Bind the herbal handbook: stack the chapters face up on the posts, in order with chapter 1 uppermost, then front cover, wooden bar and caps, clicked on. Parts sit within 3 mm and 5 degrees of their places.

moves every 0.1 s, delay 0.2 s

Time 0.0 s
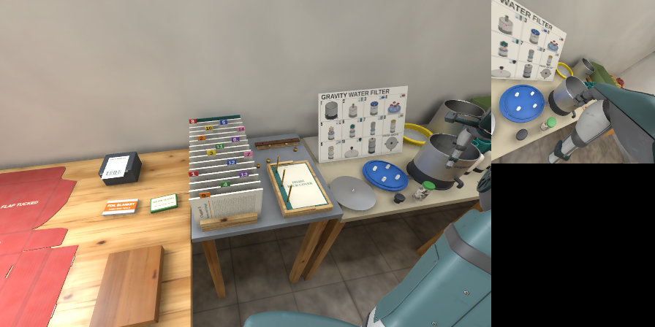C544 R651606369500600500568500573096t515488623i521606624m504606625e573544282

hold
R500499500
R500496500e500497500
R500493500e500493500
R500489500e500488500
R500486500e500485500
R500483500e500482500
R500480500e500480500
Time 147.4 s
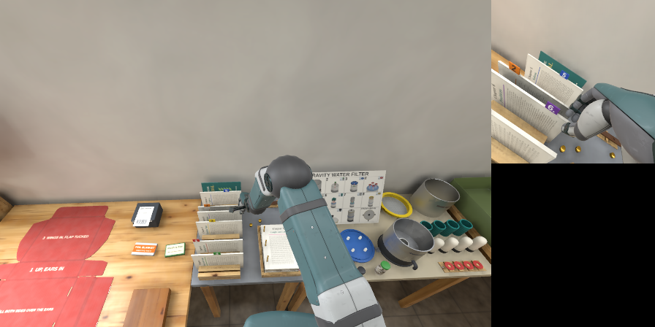C544 R493718395479598499496500600013t515533625i521561625m504561626e522588329

hold
R500500500500500500500t500506500i500496500m500494500
hold
Rt500506499i500496500m500494499
Rt500506499i500495500m500494499
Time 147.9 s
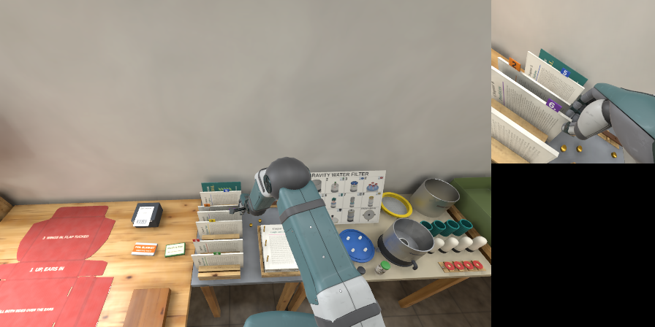C544 R493720395479598499496500600008t515535625i521559625m504558626e522590330

R502500500t500505500m500495500
R510500500500500499500t500502499i499499499m500500499
R519500500500500497500t501506497i499496498m500501499
R524499501500500497500t501510496i499494497m500500499
R523499502500500497500t501507498i500495498
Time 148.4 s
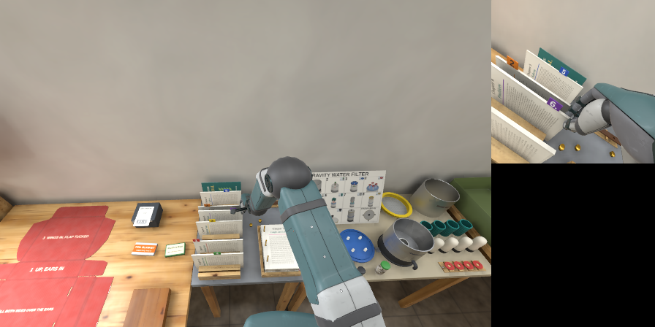C544 R496720395480598499496500600000t515539625i521557626m504552624e522590330

R515499501500500498500t500501500i500498500
R506500500t500497500i500501500m500501500
R501500500t500496500i500503500m500504500
Rt500494501i500505500m500506501
Rt500495500m500507501
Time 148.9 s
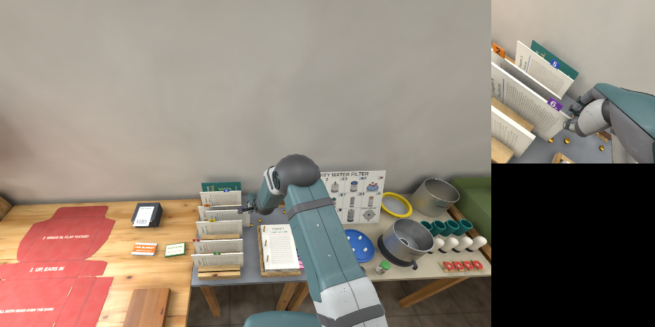C544 R503719396484599499496500600001t515539624i521557626m504552624e526589331

Ri500501500
hold
hold
Rm500501500
hold
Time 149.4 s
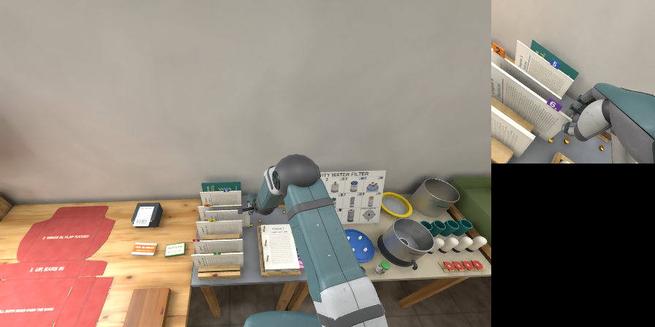C544 R503719396484599499496500600012t515533624i521561626m504560625e526589331

R495505499
R486514499500500502500
R484516499t500504500i500494500m500496500
R490510500500500501500
Ri500494499m500496500
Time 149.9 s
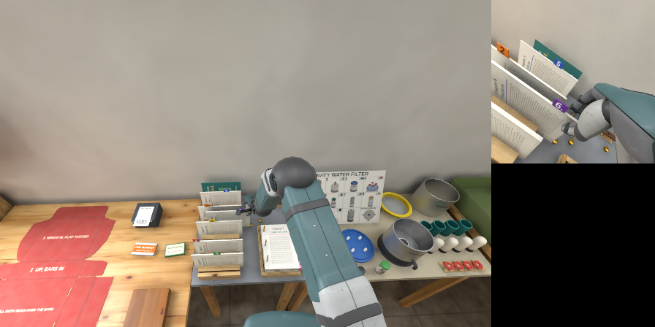C544 R500723396482598499496500600012t515533624i521561626m504560625e525591331

Rt500503500i500494499m500495500
Rt500503500i500495500
Rt500499500i500501500m500495500
Rt500503499i499498499m500500499
Rt501508498i499496498m500500499
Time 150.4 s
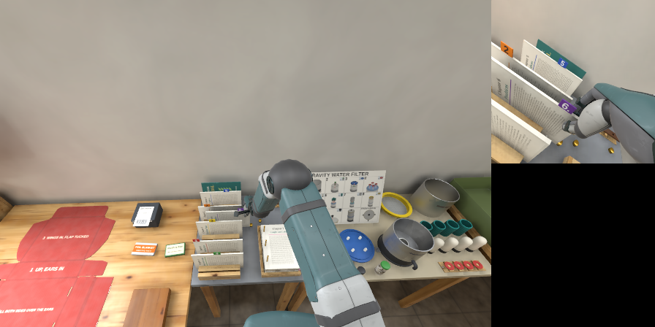C544 R498724396482598499496500600002t515536625i522553626m504554626e524593332

Rt501512496i499493497m500499498
hold
R500493500m501496499
R500482500
R500468500
R500455500
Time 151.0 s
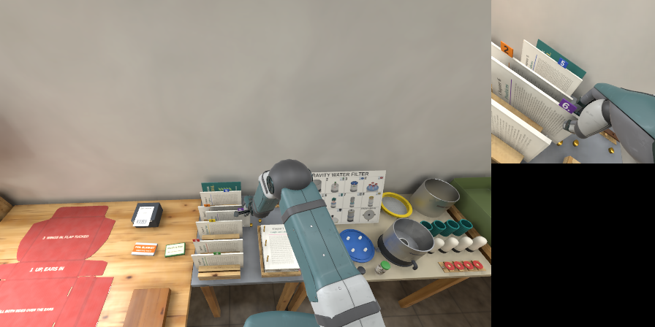C544 R499724396482598499496500600001t515538624i521553625m504554625e524593331

R500444500
R500438500
R502436500
R505436500
R514441500500501498500
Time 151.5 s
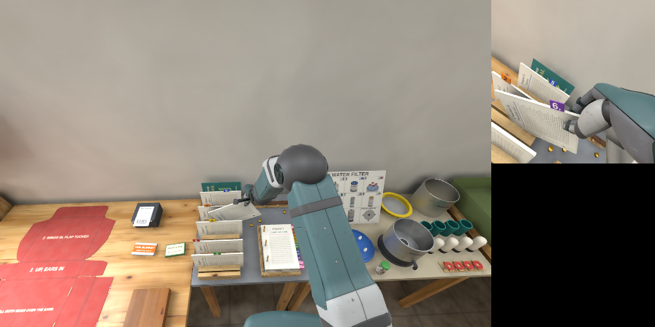C544 R499701396482598499496500600001t515538624i521553625m505554625e526574323

R526449500500501497500
R531462500500504498500
R530476499501508502500
R524489496501513507500
R517499494502518512500
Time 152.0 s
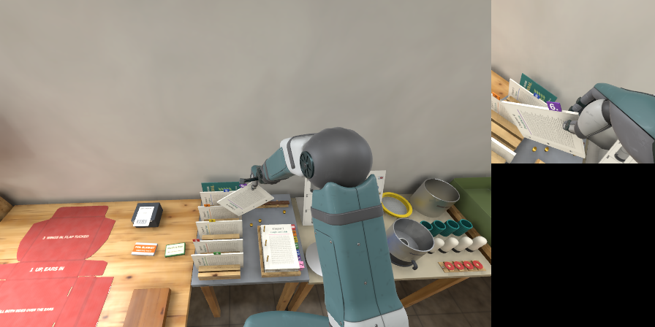C544 R508673396484599500498499600001t515538624i521553625m505554625e533556310

R512503492503520516500
R512505491504521517500
R512504491504521518500
R512502491503520518500
R512501490503519518500
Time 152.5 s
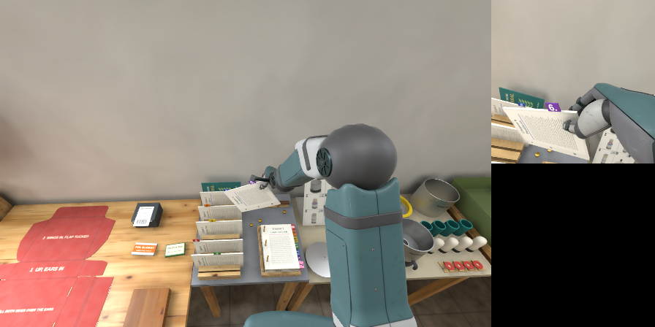C544 R516671393465593512528498596001t515538624i521553625m505554625e538553307

R513500488504519518500
R513498487504519519500
R514497487504519520500
R514496486504518520500
R514496485504517520500
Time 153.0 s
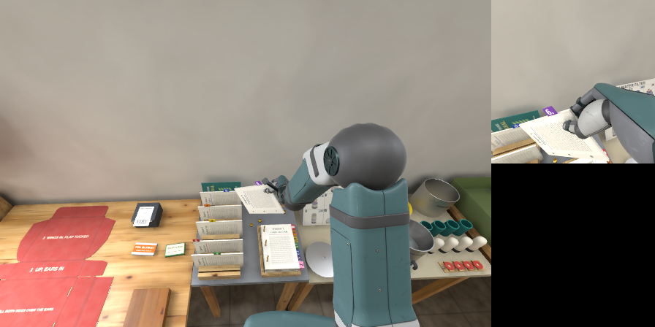C544 R521671388445577533559507581001t515538624i521553625m505554625e540553306

R514497484504517520500
R514500485504517521500
R513506485503517521500
R512513486501516521500
R512517486500516522500
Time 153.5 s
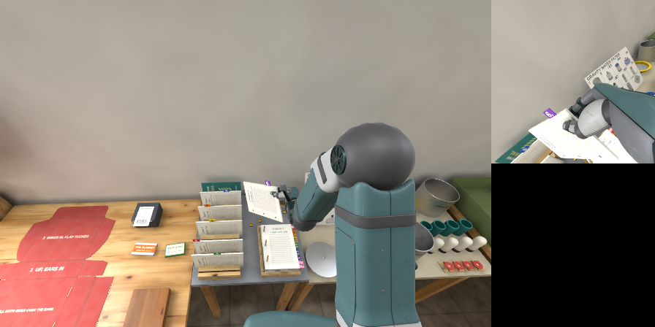C544 R528669382436552557575526560001t515538624i521553625m505554625e542553307

R513519486500516522500
R513519485500516522500
R513518483500516522500
R513517482500516522500
R513516481500516522500
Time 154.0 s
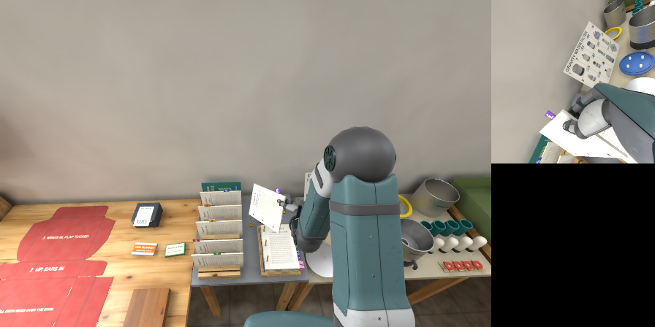C544 R535677374441525577573558537001t515537624i521553625m505554625e544562317

R513516480501516522500
R513516479501516522500i500495499m500496498
R512520479501516522500
R511526479502515523500
R510533477502515523500
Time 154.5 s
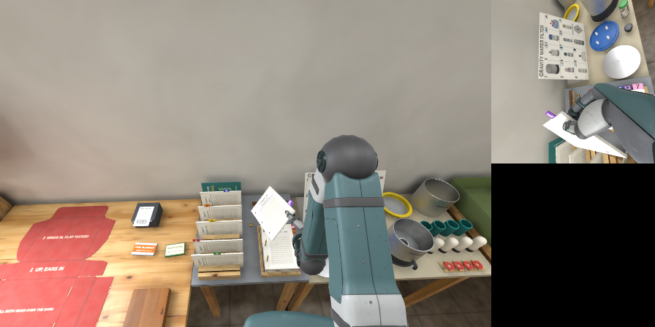C544 R542684366457506590555581521001t515537624i521553625m505554625e545571324

R510539475503515523500
R509541472503513521500
R507540470504511519500
R505535473504508514500
R503528478504505508500t503511497
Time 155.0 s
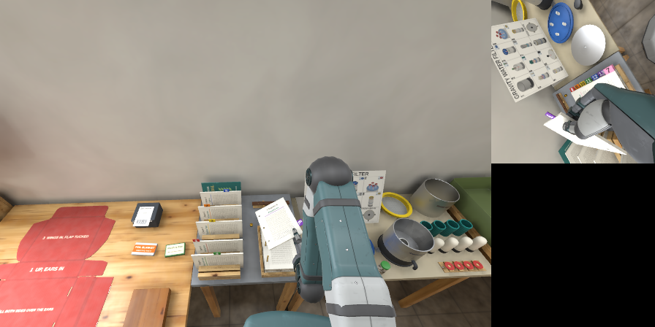C544 R548700354483490598524596514001t514537624i521552625m505554625e547598336

R502518486503502504500
hold
R500502499
hold
hold
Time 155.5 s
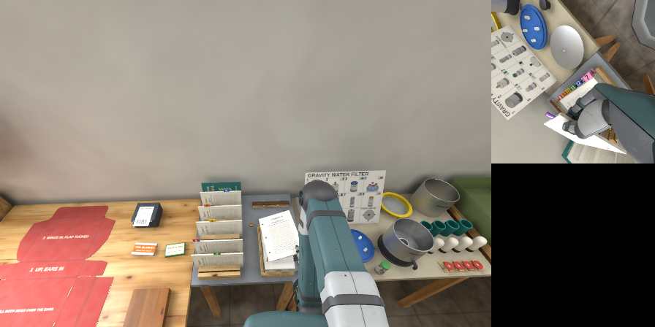C544 R550712345493483598512598517002t515536624i521552625m505555625e548620339

R504501504497501500500
R508502508495502501500
R507502507496502501500
hold
hold
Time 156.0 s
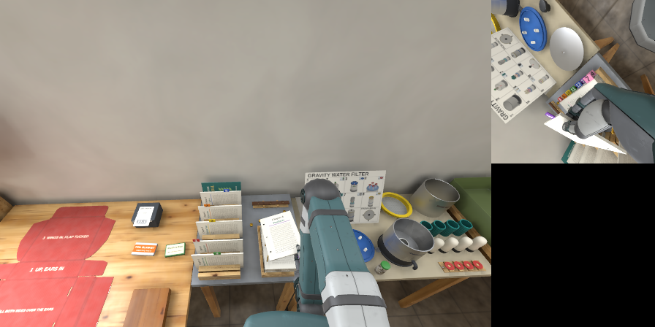C544 R552713346494487599512598514002t515536624i521552625m505555625e549617339

R500499500500500500500
R500500500
R500505500
R499509499
R498509498500499500500
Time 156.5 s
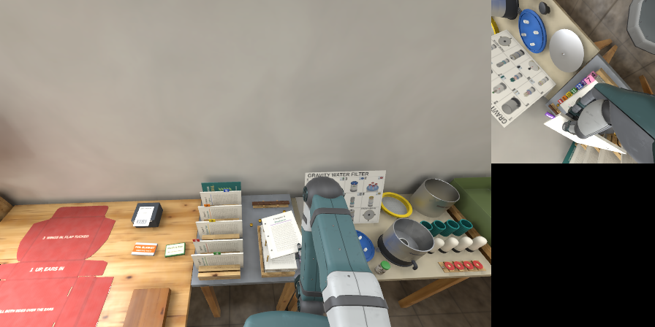C544 R553713347495489599512599512002t515536624i521552625m505555625e550615339

R497506496
R496504496500499500500t504512496i500496498
R495504496500499500500
R493503494500498500500
R491502493500497500500
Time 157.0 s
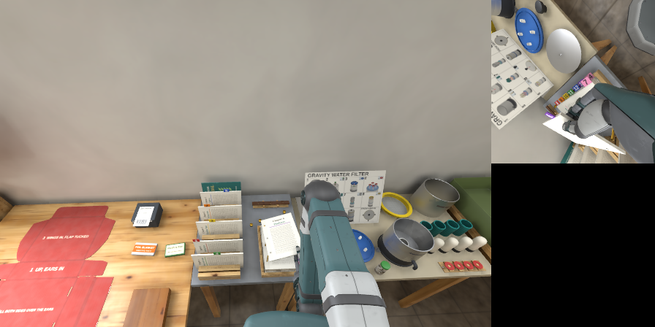C544 R551717346494489599512599512002t515537624i521552625m505555625e549620339

R494506494502498500500
R498511497504499500500
R501514499506500500500
R502515499506500500500
R502515498505500500500
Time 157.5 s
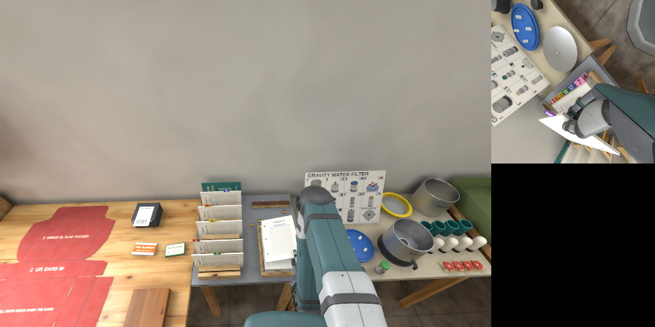C544 R549720343491487599512598514001t515537624i521553625m505555625e547626339

R502514498505500500500
R501509499
hold
hold
hold
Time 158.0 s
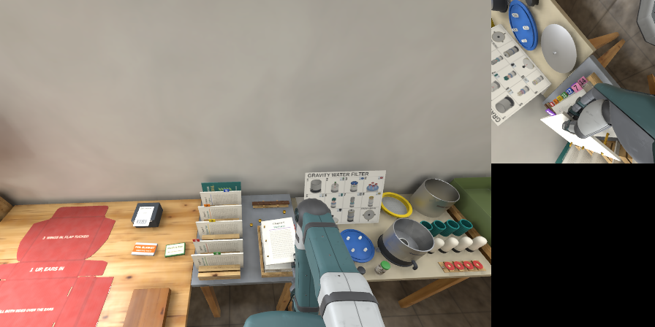C544 R550726343492478597513597523001t516537624i521553625m505554625e547638337

R500504500
R500508499499500500500t502509498i500496499m500497499
R500509495494500500500t501503499i500499499m500499499
R500506491489500500500t500499500i500501500m500501500
R500506490484500500500t500497500i500503500m500504500
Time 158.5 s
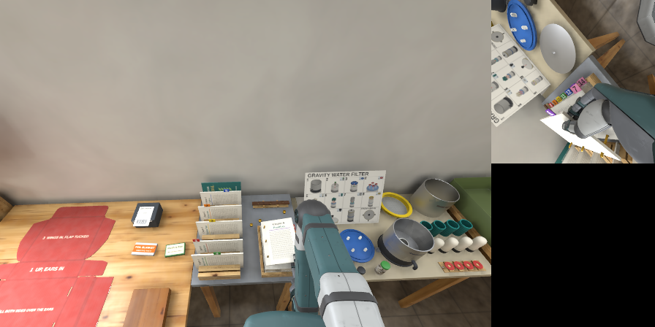C544 R550728343492479597513597522002t516537624i522553625m505554625e547639337

R501508491481500500500t500497500i500503500
R501510492480500500500
R500511494480500501500
R500508496484500501500
R500504496489500500500t500499500i500501500m500504501
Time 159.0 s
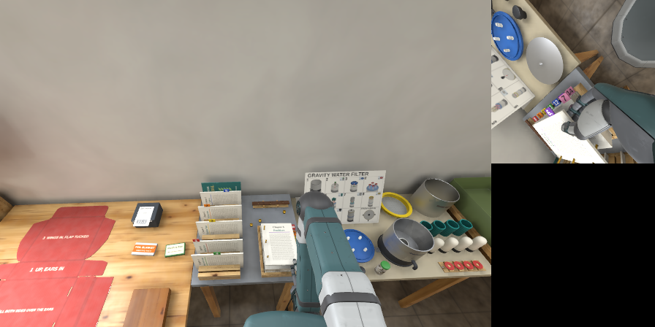C544 R550733339492506600513599495008t516534625i522558626m505557625e548629339

R501500485494500500500
R501497476i499500499
R501497480
Ri500502500
R500500499
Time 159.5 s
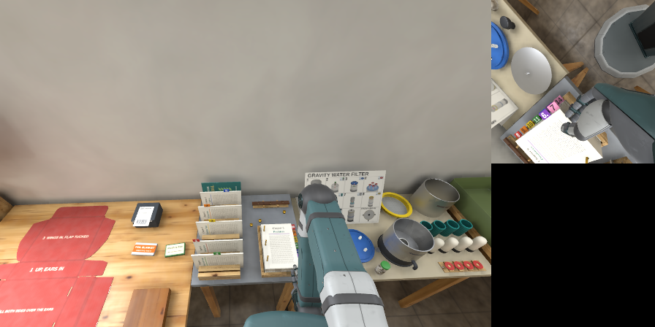C544 R550736332492523597512597478011t516533625i522559625m505560626e548623339

R500500500
R500497500t499500500
R501484504500496496500
R502470509500491491500
R500462516499485486500
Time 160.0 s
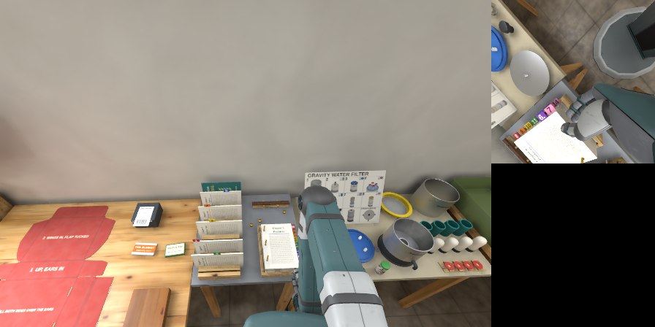C544 R550735330492523597512597478012t516533624i521561625m505560626e548624339

R497465522499480483500
R493476532500477481500
R488488541500475481500
R484494547499474481500
R482495549499473481500
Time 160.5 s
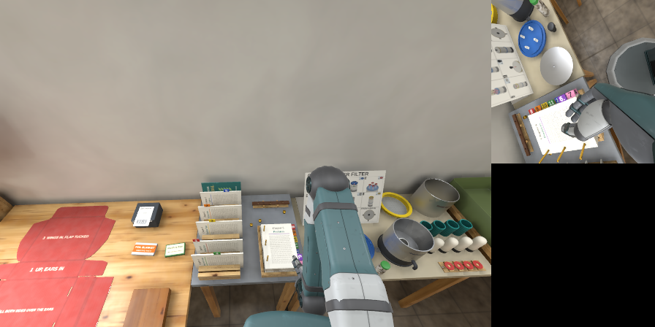C544 R548720339472528592541590484013t515533624i522561625m505561626e549603337

R480492549500473481500
R479489549500473481500
R478485548500473481500
R478482547500473481500
R477477545501473481500
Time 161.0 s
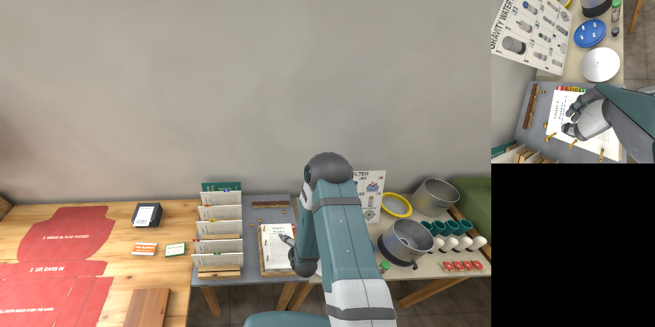C544 R537716365444545569572568514013t515533624i522561625m505561626e543586332

R476473543501473481500
R475470541501473481500
R475468539502473481500
R475471537502474482500
R474478535502475483500
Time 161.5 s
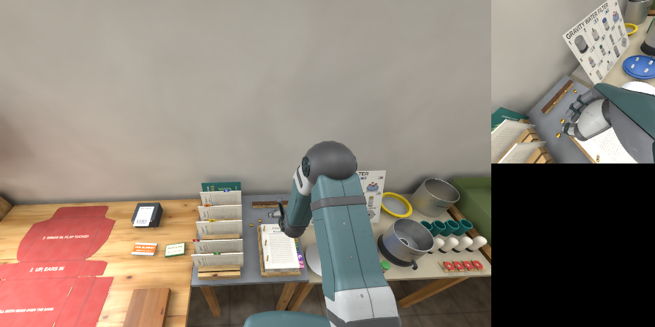C544 R526706384436563543576545547013t515533624i522561625m505561626e540576327

R473491535502476484500
R471503535502476485500
R470511535502476485500
R469514535503476485500
R468515533504475485500
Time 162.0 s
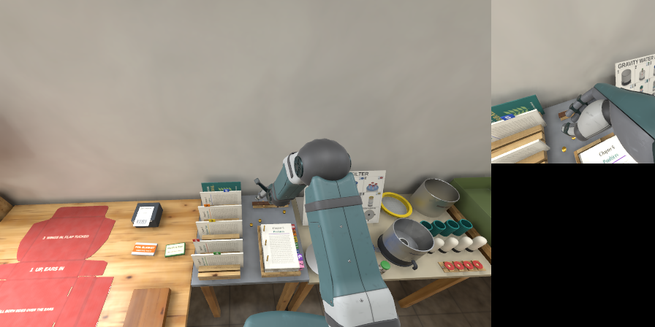C544 R513698402444581518558522579013t515533624i522561625m505561626e534574325

R467515531504475484500
R466514529504474484500
R466514527504474484500
R470512521504477486500
R476509515504482489500
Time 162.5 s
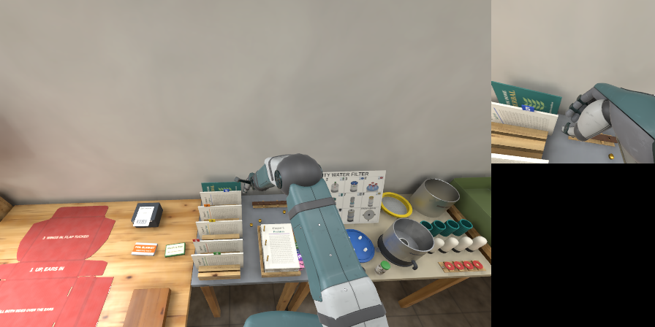C544 R497706418465594502522506597013t515533624i522561625m505561626e527590331

R487504508503490494500
R495502503501496498500
hold
R500500499
R500501499
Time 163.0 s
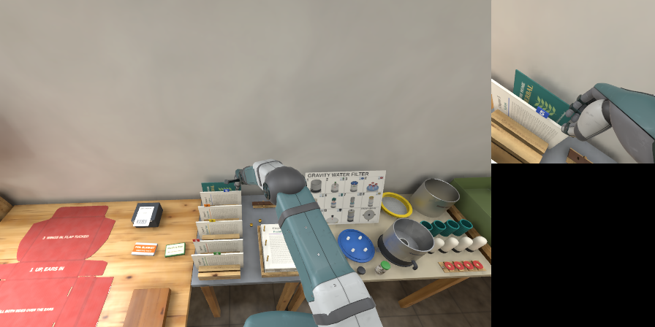C544 R488710425481598499496500600013t515533624i522561625m505561626e522601333

R500510499
R501521499
R501527499
R501528499
R501523499
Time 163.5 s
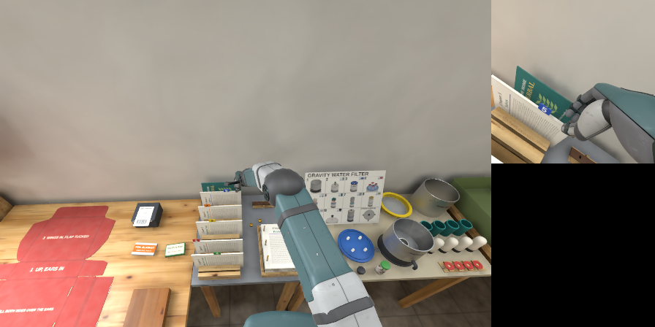C544 R487714424480598499496500600013t515533624i522561625m505561626e522604334

R501516499t500506500i500495500m499494499
R501508500
Ri500495500m500494500
Rt500505500i500495500m500495500
Rt500500499i500495500m501500500
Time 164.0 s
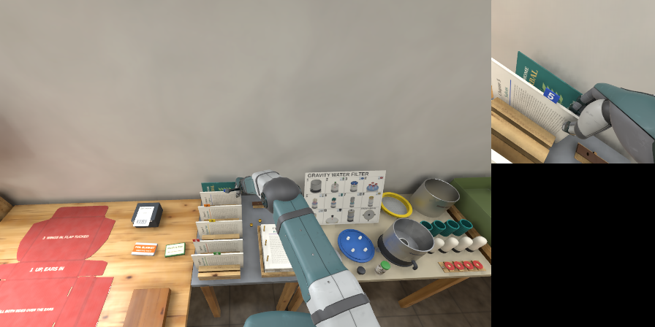C544 R488724424480598499496500600005t515537625i522557625m504556625e521612335

R500500500t500503499i499499499m500499499
Rt501508497i499497498m500497498
Rt501512496i499496497m500496498
R500498500t501512496i500494498
R500488500
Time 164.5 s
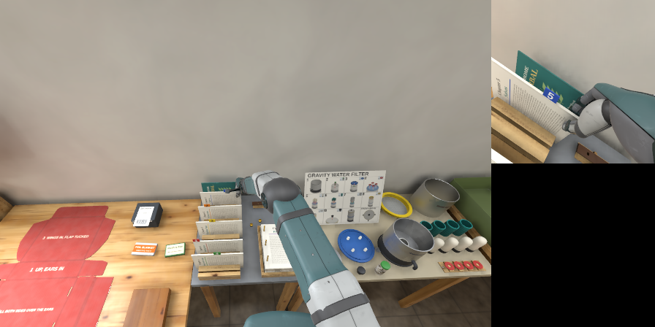C544 R488724424480598499496500600002t515538625i521554625m504555625e521612335

R500476501m500496498
R500461501
R500450500
R500441500
R501438499
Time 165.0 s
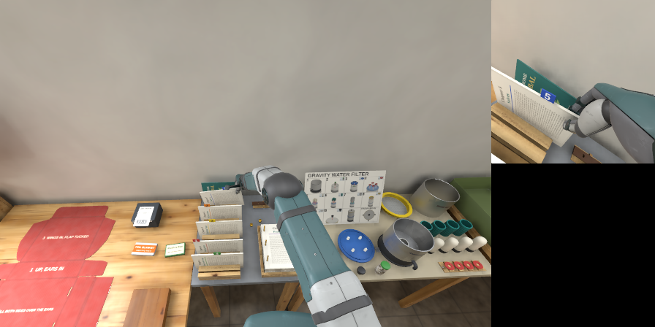C544 R488716424480598499496500600001t515539624i522554625m504554625e522605334

R504437500
R510441500500500499500
R523449501500500497500
R535458501500500496500
R544468500500502496500
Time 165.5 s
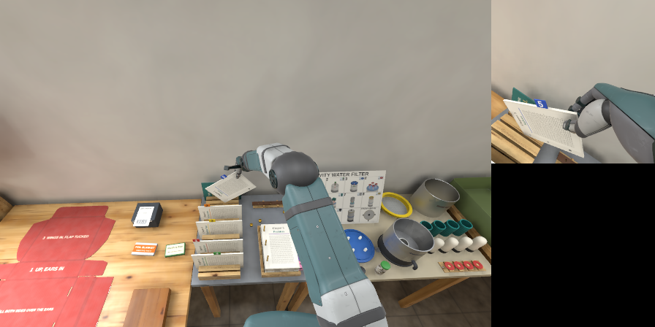C544 R490686424481598500496499600001t515539624i522554625m504554625e525583328

R545477498500504498500
R537488495501509503500
R527496491502514508500
R518503487502517512500
R514505484503519515500
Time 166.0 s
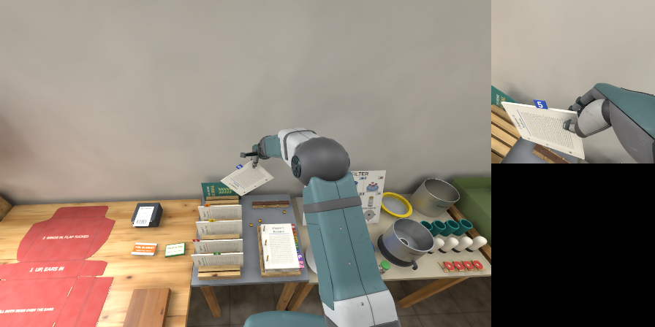C544 R509671424484599502502498600001t515539624i522554625m504554625e534570322

R512505481503520517500
R513505479503520518500
R513503478504520518500
R512502477504519518500
R512500476504519518500
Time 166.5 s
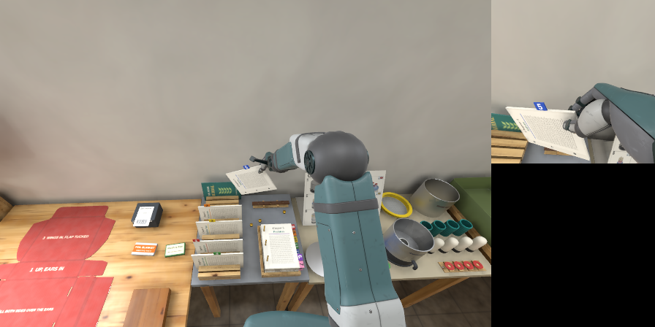C544 R517673415459590518539499592001t515539624i522554625m504554625e538563317

R513498474504518519500
R514497472504518519500i499493497m501497499
R514496471504518520500
R513495470504517520500
R513494469504517520500
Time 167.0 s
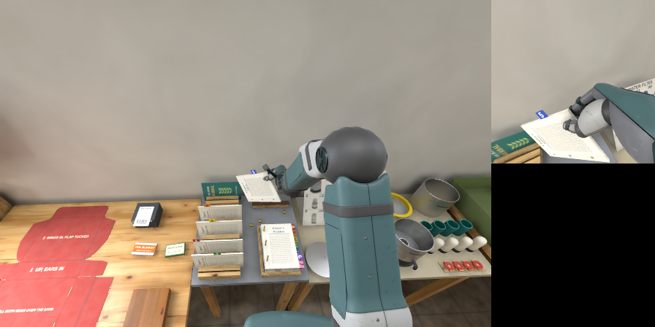C544 R523671403442571540565511575001t515539624i522554625m504554625e541558312

R513498469503516520500
R513504472502516521500
R512512475501516521500
R512518478500516521500
R512520478500516522500
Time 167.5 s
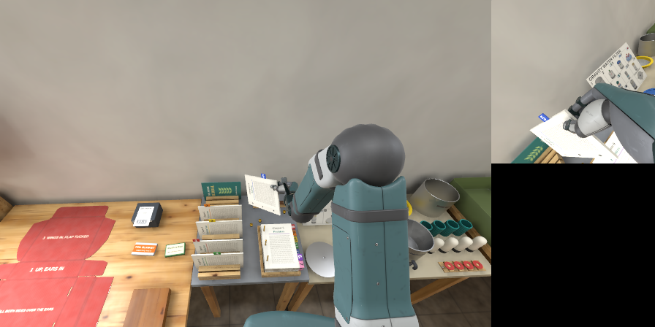C544 R529669390436548560576530557001t515539624i521554625m505554625e543555310

R513520477500516522500
R513519476500516522500
R513518476500516521500
R513516475501515521500
R513515473501515522500
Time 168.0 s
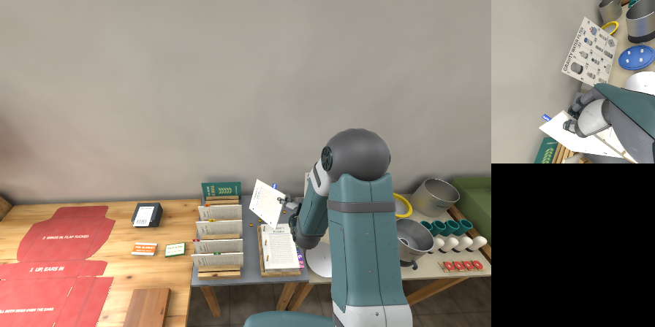C544 R535678379442524578572559536001t515538624i521554625m505555625e544563318

R513514472501516522500
R512515473501515522500
R511521474501515522500
R510528475502515522500
R510536475503515523500
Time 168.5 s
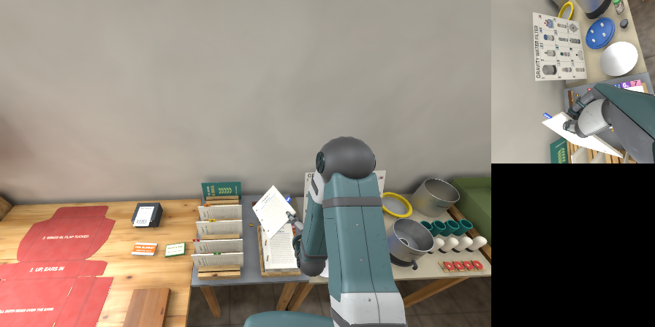C544 R543686364462502593549585518001t514538624i521553625m505555625e546577328

R509541473503514522500
R507541471504512520500
R506537471504510516500
R504530476504506511500
R502523483503503506500
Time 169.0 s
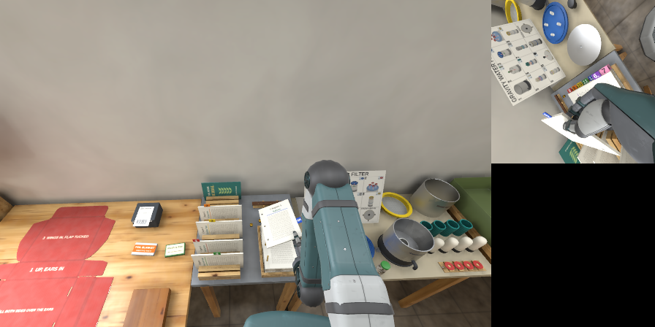C544 R548702352485489598521597514001t514538624i521553625m505555625e547602337

R501513491502501502500
Rt503511496i499495498m500495498
R500500499
hold
hold
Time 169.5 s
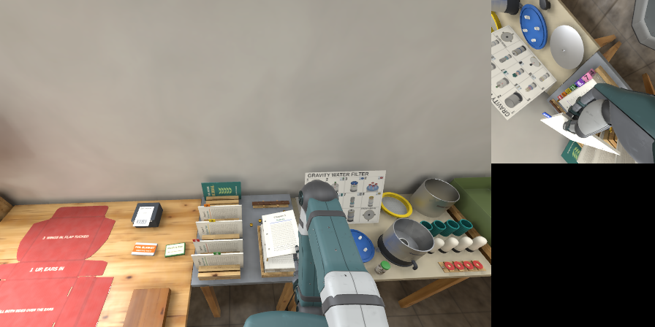C544 R550712345493483598512598517001t514538624i521553625m505555625e548620339

R499502499497500501500
R499503497494500501500
R499502497495500500500
R500500499498500500500
hold
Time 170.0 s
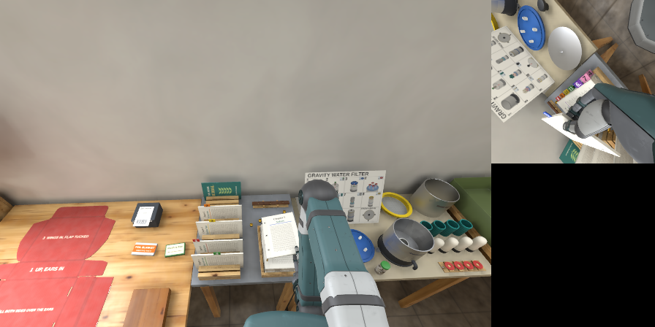C544 R550713344493488599512598513001t514537624i521553625m505555625e547618339

hold
R500502500
R501504501501500500500
R501507500
R500509499
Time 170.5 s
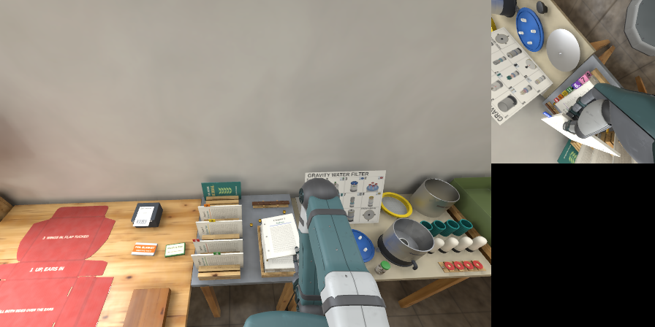C544 R550713344493490599512599511001t514537624i521553625m505555625e547617339

R498508497
R497506497
R496504497500499500500
R496504497500499500500
hold
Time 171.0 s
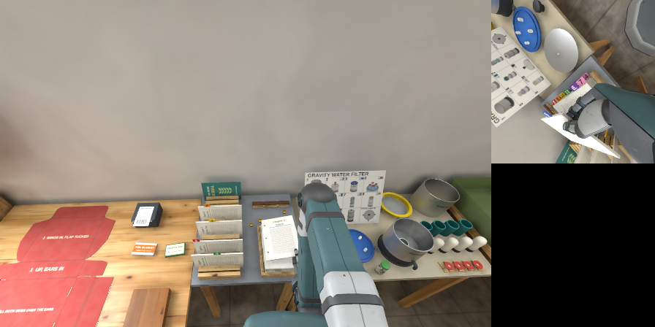C544 R550717343492489599512599512001t514537624i521553625m505555625e547622339

R499502500501500500500
R501506501503500499500
R502511500504500498500i500496499
R502514499505500498500
R502514499506500498500
